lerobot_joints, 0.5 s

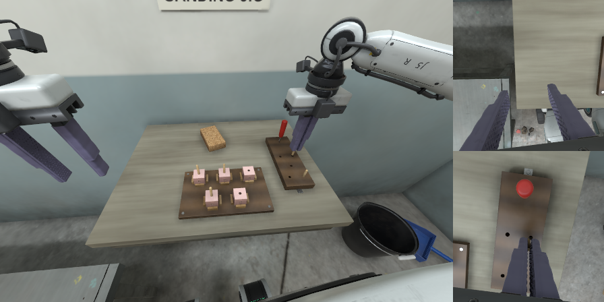R joints 105 59 -90 105 -79 100 -125, 437 -293 65, 0 0 -100, -13 -99 0, 5. L joints 113 50 -85 110 113 -106 63, 389 218 138, 0 0 -100, 0 -100 0, 57. Torso joints 196. Base. Head -12 44. Camera 150 -17 369, 70 -15 -69, -21 -98 0
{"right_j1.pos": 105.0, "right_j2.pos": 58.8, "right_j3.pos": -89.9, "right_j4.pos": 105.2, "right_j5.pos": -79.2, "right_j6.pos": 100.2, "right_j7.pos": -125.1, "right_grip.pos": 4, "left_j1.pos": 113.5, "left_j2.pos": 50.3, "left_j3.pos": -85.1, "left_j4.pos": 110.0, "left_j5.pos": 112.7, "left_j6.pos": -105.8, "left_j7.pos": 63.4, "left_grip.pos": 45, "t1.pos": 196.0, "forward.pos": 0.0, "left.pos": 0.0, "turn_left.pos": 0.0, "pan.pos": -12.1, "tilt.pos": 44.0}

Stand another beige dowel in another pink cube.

{"right_j1.pos": 109.1, "right_j2.pos": 49.6, "right_j3.pos": -88.3, "right_j4.pos": 114.6, "right_j5.pos": -71.9, "right_j6.pos": 99.4, "right_j7.pos": -105.7, "right_grip.pos": 0, "left_j1.pos": 113.5, "left_j2.pos": 50.3, "left_j3.pos": -85.1, "left_j4.pos": 110.0, "left_j5.pos": 112.8, "left_j6.pos": -105.9, "left_j7.pos": 63.4, "left_grip.pos": 45, "t1.pos": 195.5, "forward.pos": -0.1, "left.pos": 0.1, "turn_left.pos": 0.0, "pan.pos": -12.0, "tilt.pos": 44.0}
